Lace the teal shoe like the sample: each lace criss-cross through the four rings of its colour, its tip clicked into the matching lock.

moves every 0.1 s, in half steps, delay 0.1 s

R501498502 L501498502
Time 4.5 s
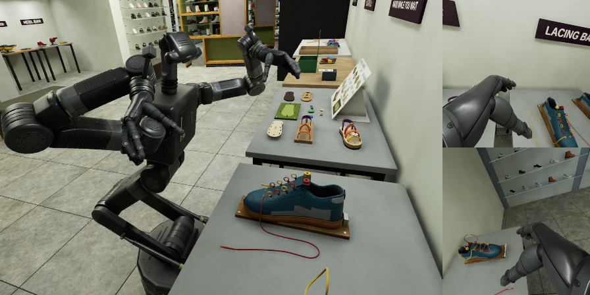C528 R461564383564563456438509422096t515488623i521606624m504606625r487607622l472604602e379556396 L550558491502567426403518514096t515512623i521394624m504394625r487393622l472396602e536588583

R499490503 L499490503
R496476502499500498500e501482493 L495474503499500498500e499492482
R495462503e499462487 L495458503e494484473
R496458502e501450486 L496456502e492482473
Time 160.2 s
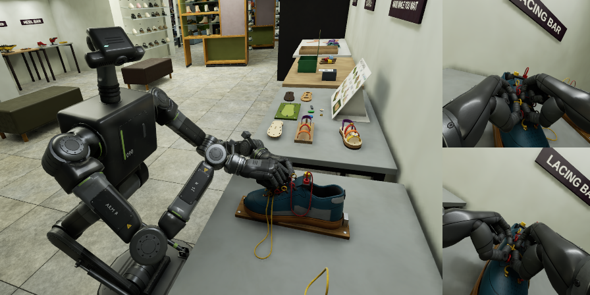C528 R538624415556582492579444474003t518534607i518560608m506544571r490541562l479539556e443636375 L539624418489535407409534523000t517462606i519446607m507456565r490458558l478459553e475644525

Ri500502500
Rm500500501r500499503
R496494500m500500501 L499496503
R487482501r500501501 L504496516
R479470500502498499500 L509494529502500499500
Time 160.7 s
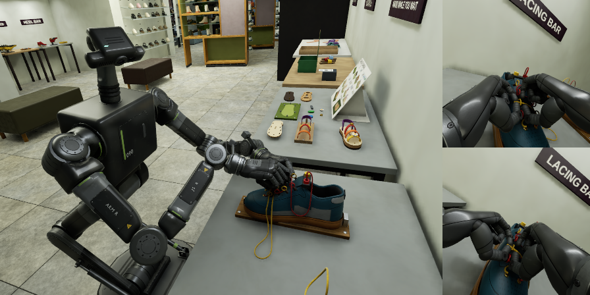C528 R538624415556582492579444474005t518533606i518562608m506544574r490539566l479539560e443636375 L539624418489535407409534524000t517462606i519446607m507456565r490458558l478459553e476644526

R477466495506496499500 L513490545506500494500
R479470487513494499500 L516482553510502490500
R481474474524490498500 L522474565516504487500
R481478462532484496500 L524462573521506484500
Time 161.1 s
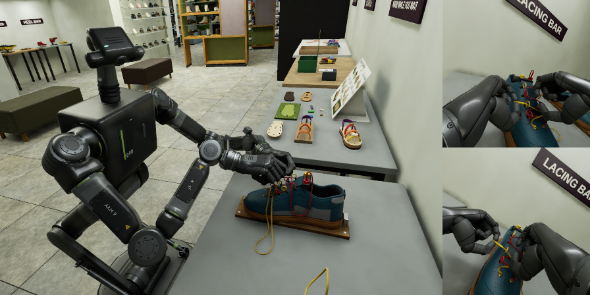C528 R534618414557582499579445473005t518533606i518562608m506544574r490540566l479539560e441636372 L542622427490540409411537526000t517462606i519446607m507456565r490458558l478459553e478639535

R483480452540480494500 L524448580523506480500
R484482447543478495500 L521430584526506477500
R484482447545476495500 L521416584528506476500
R486484446547476494500e443498442 L520404585530506476500t501497499i500503500
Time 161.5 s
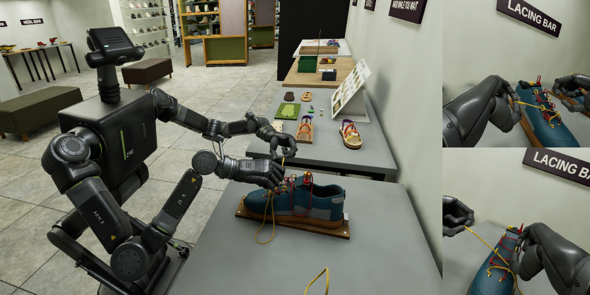C528 R532614406557577528581450470005t518533606i518562608m506544574r490540566l479539560e431638362 L547613443493555417417544535000t517462606i519446607m507456565r490458558l478459553e483626547

R484484447547476494500 L516398583532506475500r500499499
R486486446545478494500 L516394583531506474500i500502499
R485484449545478494500 L517392584531506474500i501503499
R488486454541480496500 L517394584531508474500
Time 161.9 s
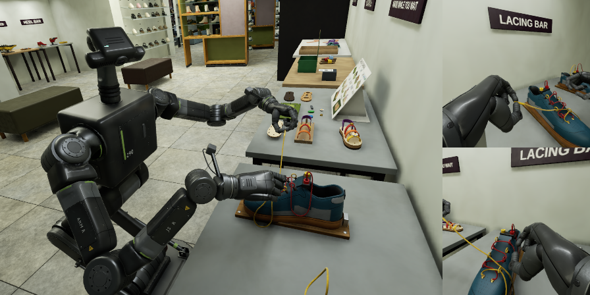C528 R529611397553562558584456469005t518533606i518562608m506544574r490540566l479539560e420636352 L551594460501572430427548548000t517462606i519447608m507456565r490458558l478459553e488611554

R491490471526486497500 L517394584532508475500
R496494489511494499500 L516394583531506474500
L516398583531506474500
L515402581528506476500
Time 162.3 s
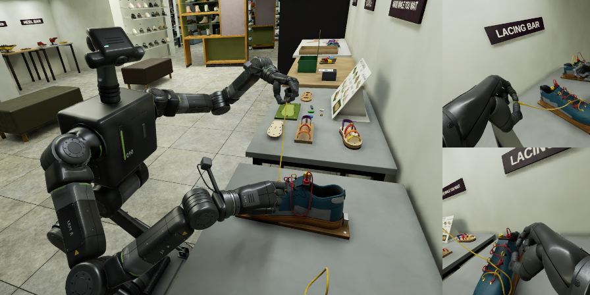C528 R528609392549551570586459469005t518533606i518562608m506544574r490540566l479539560e417635349 L556574477512584446438549561000t517462606i520447608m507456565r490458558l478459553e492596556

L514410575524504482500
L511424565517502486500
L510438556511502491500
L508454544
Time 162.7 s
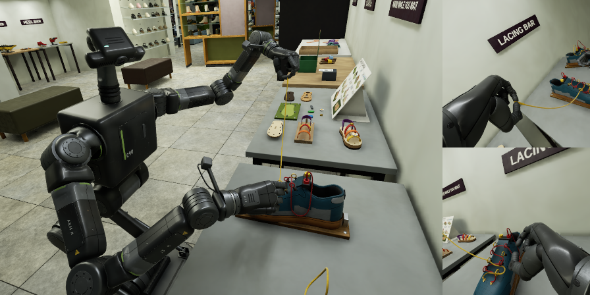C528 R528609392549551570586459469005t518533606i518562608m506544574r490540566l479539560e417635349 L559558492521589459445546570000t517462606i520447608m507456565r490458558l478459553e494585554

L505472525
hold
hold
hold
